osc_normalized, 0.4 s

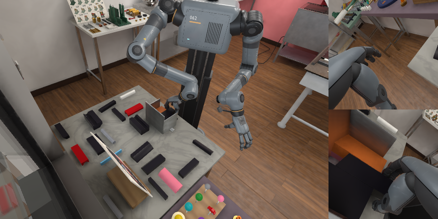R 307 -88 32, 14 2 -99, -49 -87 -9, 50, tips 16 13 124, 27 80 124, 6 80 124, -13 41 65. L 413 292 64, -6 1 -100, -75 -66 4, 96, tips 17 29 114, 31 -121 114, 6 -122 115, -20 -122 112. Base. Camera 1138 67 854, -70 -17 -69, -29 95 6

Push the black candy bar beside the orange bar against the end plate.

[-0.060, 0.039, 0.000, -0.019, -0.034, 0.000, -0.04, 0.000, 0.000, 0.000, 0.000, 0.000, 0.000, 0.000, 0.000, 0.000, 0.001, -0.002, 0.006, 0.000, 0.000, 0.000, 0.000, 0.000, 0.000, -1.00, 0.000, 0.000, 0.000, 0.000, 0.000, 0.000, 0.000, 0.000, 0.000, 0.000, 0.000, 0.000, 0.000, 0.000, 0.000]
